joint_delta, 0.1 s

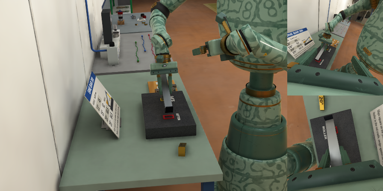R joints 32 53 -64 110 68 -68 -163, 376 -204 130, 19 28 -94, 82 -58 -1, 29. L joints 30 16 -17 96 140 -124 160, 389 53 359, -35 -87 -34, -93 36 3, 110. Torso joints 428. Base. Camera 1252 797 674, -56 -73 -39, -78 62 -6

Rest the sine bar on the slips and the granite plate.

R495506502507493505506490 L498501501502501500499500
